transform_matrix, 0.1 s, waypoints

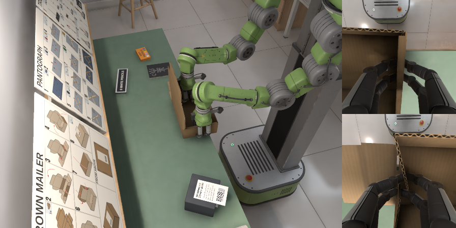R 478 -103 816, 0 0 -100, 0 100 0, 0, tips 18 5 141, 18 20 144, -18 6 139, -18 -9 143. L 483 119 822, 0 0 -100, 4 100 0, 4, tips 19 11 145, 18 -9 145, -18 -9 146, -18 10 146. Base. Camera 823 894 1919, -17 -63 -76, -96 27 -1
right matrix: -1.000 -0.004 0.001 0.478 -0.004 1.000 0.004 -0.103 -0.001 0.004 -1.000 0.816; gripper: 0.000; thumb: 0.018 0.005 0.141; index: 0.018 0.020 0.144; middle: -0.018 0.006 0.139; ring: -0.018 -0.009 0.143
left matrix: -0.999 0.037 0.000 0.483 0.037 0.999 -0.001 0.119 0.000 -0.001 -1.000 0.822; gripper: 0.004; thumb: 0.019 0.011 0.145; index: 0.018 -0.009 0.145; middle: -0.018 -0.009 0.146; ring: -0.018 0.010 0.146
base: 0.000 0.000 0.000

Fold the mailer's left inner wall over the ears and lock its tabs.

right matrix: -1.000 0.003 -0.001 0.478 0.003 1.000 -0.004 -0.104 0.001 -0.004 -1.000 0.812; thumb: 0.018 0.011 0.137; index: 0.018 0.012 0.141; middle: -0.018 -0.001 0.137; ring: -0.018 -0.003 0.140
left matrix: -0.999 0.037 0.000 0.483 0.037 0.999 -0.001 0.119 0.000 -0.001 -1.000 0.824; gripper: 0.001; thumb: 0.019 0.006 0.144; index: 0.018 0.002 0.141; middle: -0.018 0.002 0.141; ring: -0.018 -0.001 0.141
